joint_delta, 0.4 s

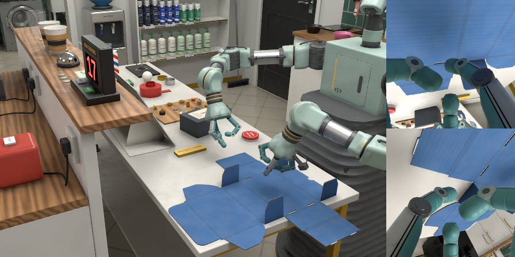R joints 84 41 -87 91 -99 80 111, 546 -133 864, 2 47 -88, -3 88 47, 9, tips 0 0 147, 16 9 108, -16 10 108. L joints 70 37 -68 110 -137 96 75, 523 91 857, 23 -34 -91, 81 59 -1, 10, tips 0 0 147, 17 -9 108, -17 -10 108. Torso joints 284. Base. Camera 1259 970 1531, -43 -80 -42, -88 47 0

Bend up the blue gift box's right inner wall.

R434613512564532460445501i500500500m500500500 L467509433589432393345500t500500500i500500501m500500500 B500500500
